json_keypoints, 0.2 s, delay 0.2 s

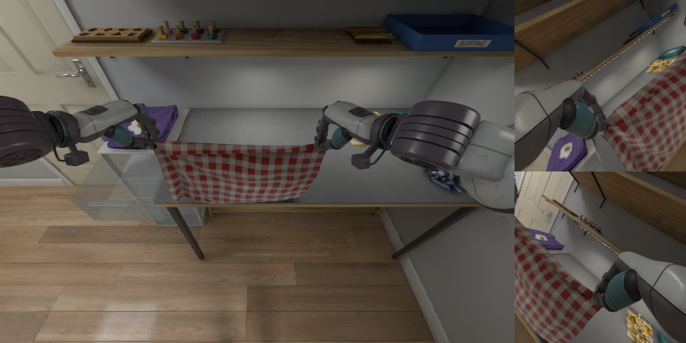R 572 -172 1142, 36 13 -92, 87 31 39, 0, tips 21 49 154, 30 60 154, 11 62 155. L 575 289 1143, 35 -14 -93, -87 32 -38, 0, tips 25 -57 152, 30 -75 153, 6 -65 155. Base. Head 0 49. Camera 162 0 1494, 66 0 -75, 0 -100 0
{"right": {"points": [528.5, -188.0, 1253.1, 563.3, -175.3, 1138.5, 580.7, -169.0, 1146.2], "thumb": [21.3, 49.0, 154.1], "index": [29.8, 59.5, 153.9], "middle": [10.8, 61.9, 155.0]}, "left": {"points": [533.1, 305.6, 1254.2, 566.5, 292.2, 1139.3, 583.9, 285.8, 1146.8], "thumb": [24.9, -56.7, 151.6], "index": [30.2, -74.9, 153.1], "middle": [6.1, -64.8, 154.5]}, "base": [0.0, 0.0, 0.000], "head": [-0.001, 0.851]}

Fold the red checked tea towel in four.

{"right": {"points": [528.4, -188.0, 1253.1, 563.3, -175.4, 1138.6, 580.6, -169.1, 1146.3], "thumb": [26.8, 89.5, 134.5], "index": [28.1, 36.5, 142.1], "middle": [7.1, 48.1, 147.4]}, "left": {"points": [533.0, 305.7, 1254.3, 566.5, 292.3, 1139.4, 583.9, 285.8, 1146.9], "thumb": [26.3, -87.8, 135.0], "index": [29.5, -56.6, 145.9], "middle": [6.6, -52.7, 148.1]}, "base": [0.0, -0.1, 0.000], "head": [-0.003, 0.851]}
